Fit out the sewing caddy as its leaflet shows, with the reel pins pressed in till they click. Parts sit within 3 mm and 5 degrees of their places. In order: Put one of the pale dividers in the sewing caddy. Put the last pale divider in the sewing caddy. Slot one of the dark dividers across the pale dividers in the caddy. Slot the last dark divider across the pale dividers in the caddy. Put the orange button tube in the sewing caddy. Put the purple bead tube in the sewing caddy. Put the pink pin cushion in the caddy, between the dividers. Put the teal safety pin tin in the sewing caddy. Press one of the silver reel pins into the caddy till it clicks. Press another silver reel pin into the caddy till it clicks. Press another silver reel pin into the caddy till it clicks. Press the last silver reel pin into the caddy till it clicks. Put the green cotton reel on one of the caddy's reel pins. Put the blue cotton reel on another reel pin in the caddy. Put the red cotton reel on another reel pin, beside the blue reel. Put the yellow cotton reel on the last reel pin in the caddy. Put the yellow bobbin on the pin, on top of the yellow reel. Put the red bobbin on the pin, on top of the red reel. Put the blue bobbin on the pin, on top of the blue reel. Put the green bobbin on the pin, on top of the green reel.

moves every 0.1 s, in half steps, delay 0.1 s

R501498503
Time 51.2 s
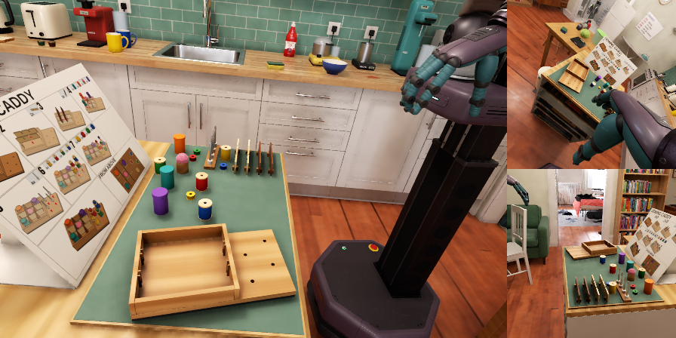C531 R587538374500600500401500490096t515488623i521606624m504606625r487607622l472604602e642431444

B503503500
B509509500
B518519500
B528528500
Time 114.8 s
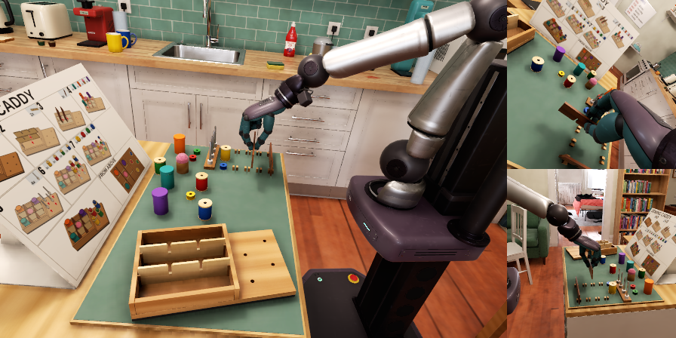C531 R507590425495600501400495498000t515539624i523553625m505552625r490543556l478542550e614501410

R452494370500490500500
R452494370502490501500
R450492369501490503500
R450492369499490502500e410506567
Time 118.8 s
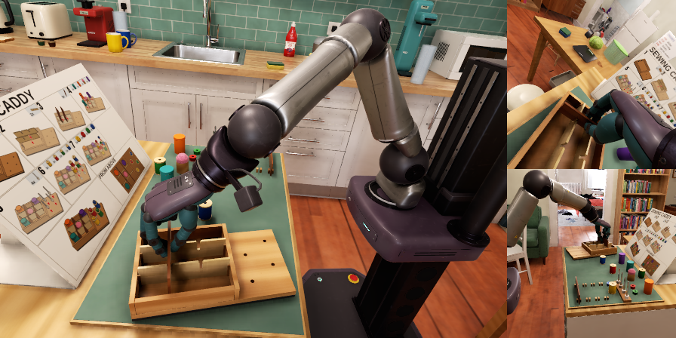C531 R474594337492600502404493473000t515539623i523553625m505552625r490543556l478542550e556517412

R501506507494500499500
R502508505
R503510504
R501514503498500499500
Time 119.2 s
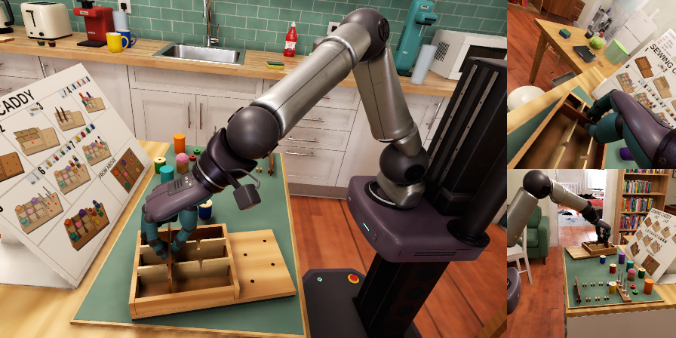C531 R474596337493600499404493474000t514539623i523553625m505552625r490543556l478542550e556517413

R501514503
R501514503
R501512503
R504514502
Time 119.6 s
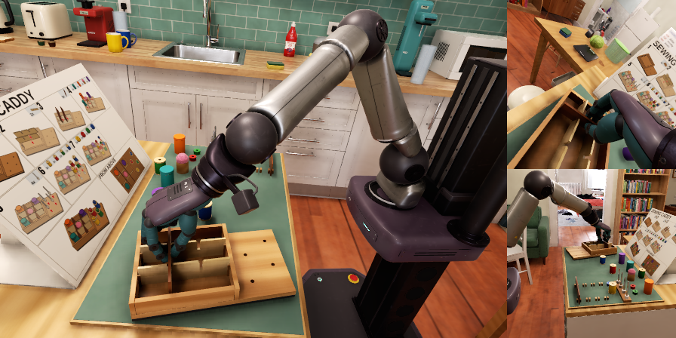C531 R473598337493600499404493474000t514539623i523553625m505553625r490543556l478542550e555517413

R504514502
R502510501
R501504503
hold
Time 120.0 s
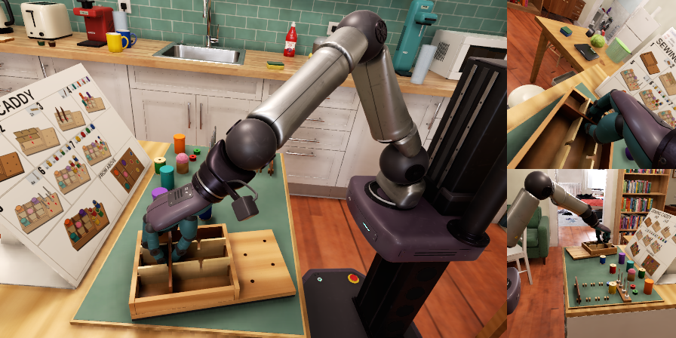C531 R474601337493600499404493474000t514539623i523553625m505553625r490543556l478542550e555518412

hold
Rt501513496i499493498m500493497
Rt500504499i500498499m500498499
Rt500499500i500501500m500501500
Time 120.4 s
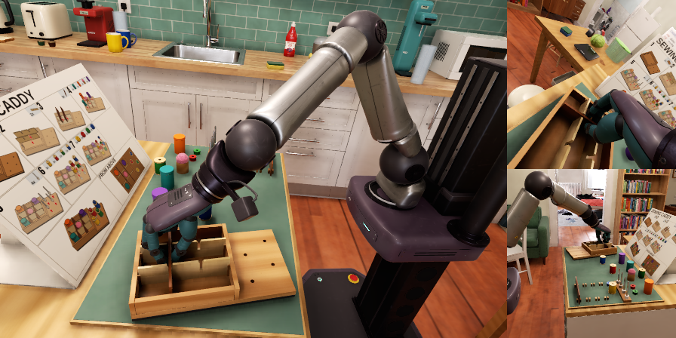C531 R474601337493600499404493474000t514539624i523553625m505553625r490543556l478542550e555518412

Rt500497500i500504500m500503500
Rt500495500i500506500m500506500
Rt500494500i500507500m500508500r500498503l500499501
Rt500496500m501506500r500498507l501498505
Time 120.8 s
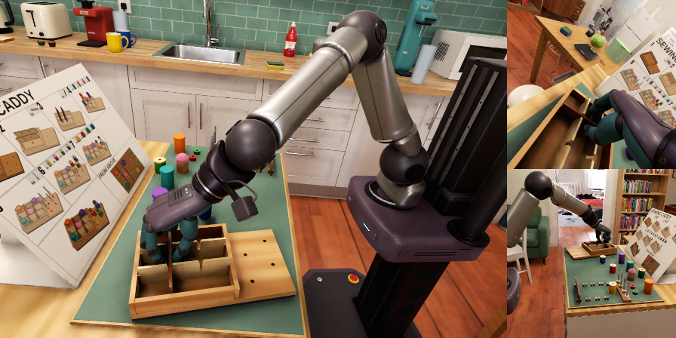C531 R474601338493600499404493474008t514535624i523558625m505557625r490543556l478542551e555518412

Rr500499505l500498504
R502494501r500500503l501499506
R502480501t501500501r500500502
R503460504l501500504e505496512
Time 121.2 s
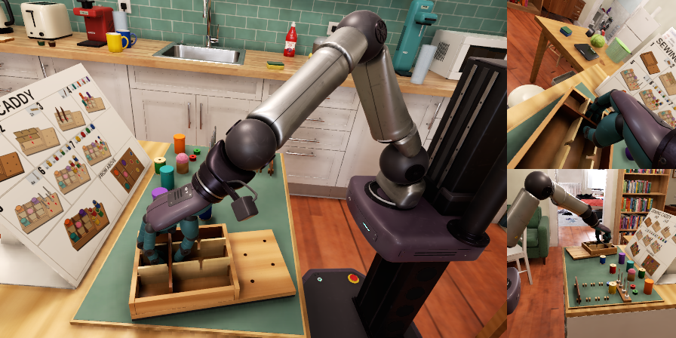C531 R474601337493600499404493474015t514532624i523562625m506562625r490541562l479539556e555518412

R503436506r500500502l500500502e511490517
R509424516500502500500r500500502
R521424545499506497500r500500502
R535436575499508497500
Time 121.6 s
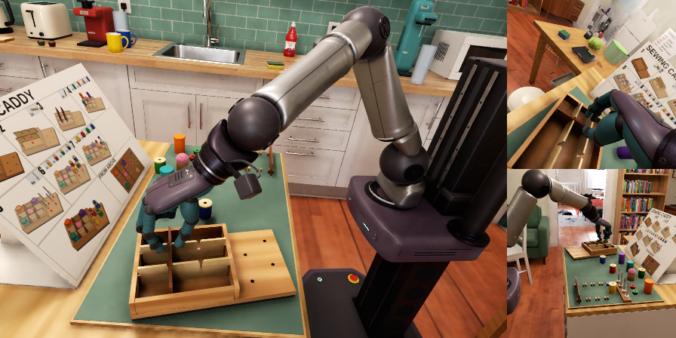C531 R474591339493600499404493474015t515532625i523562625m506562625r490541564l479539559e557516415

R548458605499508497500r500499501
R557480619501508498500
R560498625501508498500
R559510627501510498500e605464533
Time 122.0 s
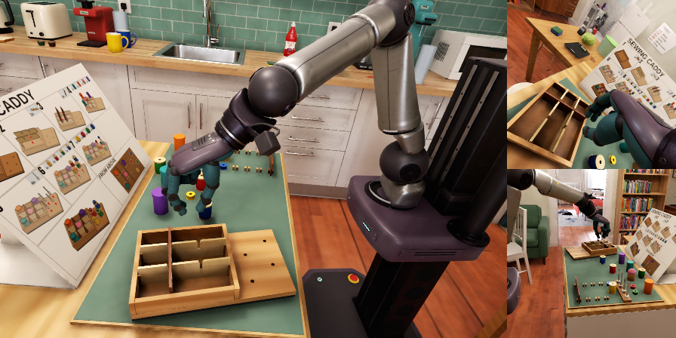C531 R482584355494600499402494479015t515532625i523562625m506562625r490540566l478539559e570509422

R558516629499510497500
R558518629500510496500
R560518630500510496500
R560518630502510496500
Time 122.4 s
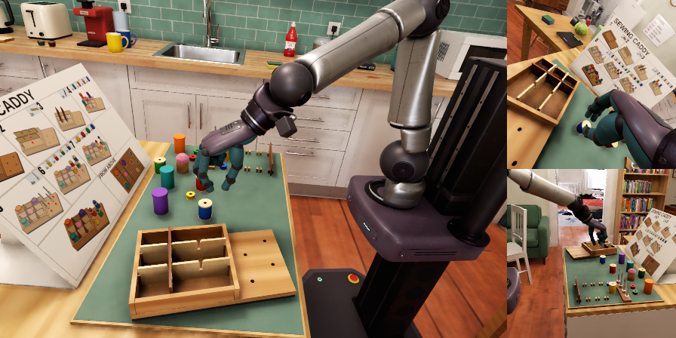C531 R491587375495600499401495484015t515532625i523562625m506562625r490540566l479539559e588503426

R560518630502510496500
R558518629501510498500
R559518627499508497500
R558516629499508497500
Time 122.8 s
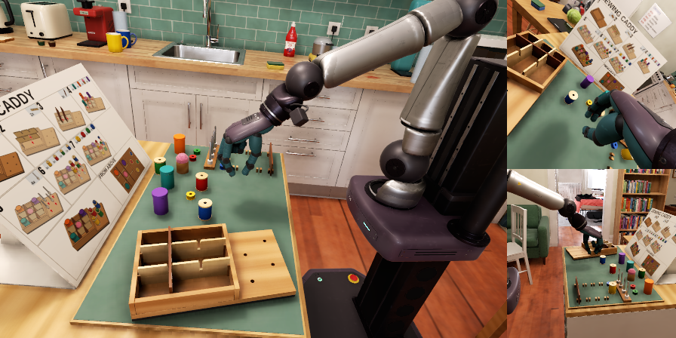C531 R501590396497600500401497490015t515532625i523562625m506562625r490540566l479539559e606501418

R559516627499508497500
R559516627501508498500
R559516627501510498500
R558516626501510498500
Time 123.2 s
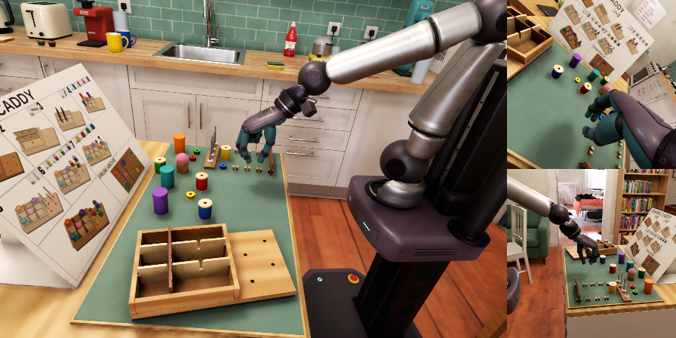C531 R510593417498600500400498494015t515532625i523562625m506562625r490540566l479539559e615502409

R556516620499508497500
R553516612501508498500
R544514596501506498500
R535512575501506498500
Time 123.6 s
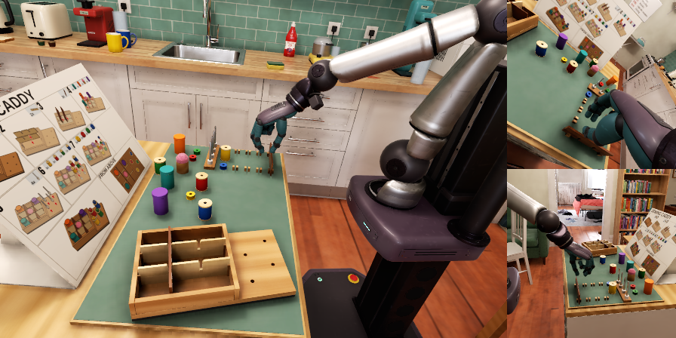C531 R519596436499600500400499499015t515532625i523562625m506562625r490540566l479539559e617502407

R522508548
hold
hold
hold
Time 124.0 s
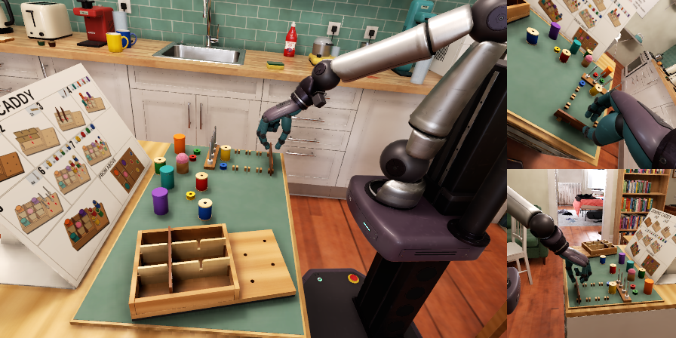C531 R523597444499600500400499501015t515532625i523562625m506562625r490540566l479539559e616502408

hold
hold
hold
R500500500
R498500499
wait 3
